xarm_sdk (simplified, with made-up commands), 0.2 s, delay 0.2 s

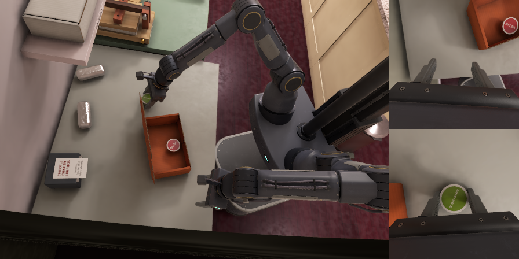R 607 -302 18, 37 -3 -93, -8 -100 0, 52. L 531 145 152, 30 -17 -94, -49 -87 0, 70. Base. Camera 739 267 1027, -26 -35 -90, -94 29 15
right.set_servo_cartesian([607.2, -302.3, 17.6, -179.8, -22.0, -4.4])
right.set_gripper_position(404)
left.set_servo_cartesian([531.4, 145.4, 151.5, 179.8, -20.2, -29.5])
left.set_gripper_position(543)
base.move(0.0, 0.0, 0.0)

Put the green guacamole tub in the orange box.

right.set_servo_cartesian([608.2, -300.4, 42.3, -179.8, -22.0, -4.4])
right.set_gripper_position(384)
left.set_servo_cartesian([531.3, 145.4, 151.6, 179.8, -20.2, -29.5])
base.move(0.0, 0.1, 0.0)
